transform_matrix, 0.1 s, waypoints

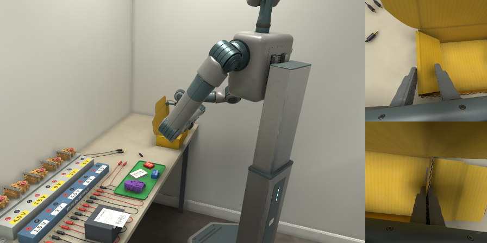R 622 -93 18, 0 0 -100, 46 -89 0, 2. L 497 81 64, 48 27 -84, 53 -84 3, 39. Base. Camera -668 1283 860, 62 -69 -38, -72 -69 7
right matrix: 0.888 0.460 0.003 0.622 0.460 -0.888 0.002 -0.093 0.003 0.000 -1.000 0.018; gripper: 0.002
left matrix: 0.699 0.534 0.475 0.497 0.462 -0.845 0.270 0.081 0.546 0.031 -0.837 0.064; gripper: 0.039
base: 0.000 0.000 0.000

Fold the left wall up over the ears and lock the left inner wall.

right matrix: 0.889 0.457 -0.002 0.619 0.457 -0.889 0.002 -0.093 -0.001 -0.002 -1.000 0.008; gripper: 0.000
left matrix: 0.816 0.330 0.474 0.501 0.223 -0.937 0.268 0.087 0.533 -0.113 -0.838 0.062; gripper: 0.036
base: 0.000 0.000 0.001
